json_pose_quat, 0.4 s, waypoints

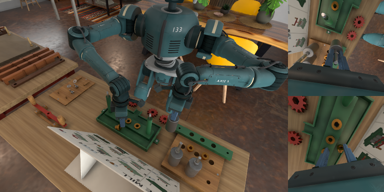R 478 -48 872, 1 0 -100, 89 46 1, 46. L 431 169 968, 1 -1 -100, -100 5 -1, 16. Base. Camera 846 181 1475, -66 -24 -72, -38 92 5
{"right": {"position": [0.478, -0.048, 0.872], "rotation": [0.003, 0.520, 0.854, 0.002], "gripper": 0.046}, "left": {"position": [0.431, 0.169, 0.968], "rotation": [0.001, -0.690, 0.724, -0.005], "gripper": 0.016}, "base": [0.000, 0.000, 0.000]}

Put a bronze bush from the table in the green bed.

{"right": {"position": [0.490, -0.057, 0.875], "rotation": [0.001, 0.235, 0.972, 0.002]}, "left": {"position": [0.430, 0.169, 0.972], "rotation": [0.002, -0.690, 0.724, -0.005], "gripper": 0.000}}
